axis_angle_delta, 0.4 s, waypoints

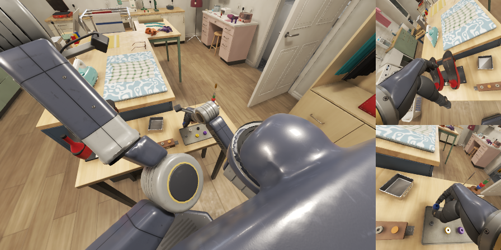R 455 -325 76, 21 26 -94, 79 -62 0, 6, tips 15 31 124, 15 61 125, 7 44 65, -10 41 58, -21 40 52. L 494 -13 344, 0 0 -100, -100 0 0, 96, tips 15 12 123, 21 -106 124, 4 -106 125, -13 -107 122, -28 -104 102. Camera 92 -51 598, 50 -41 -76, -63 -77 0

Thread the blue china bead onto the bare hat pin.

right position: 1.1 -4.1 8.5; gripper: 0.0; thumb: 0.1 1.5 -0.4; index: 0.2 -1.3 -0.4; middle: 0.0 0.1 -0.2; ring: 0.0 0.0 0.0; little: 0.0 0.1 -0.1
left position: 0.0 0.0 0.0; rotation: -0.67 -0.69 0.27 0.1
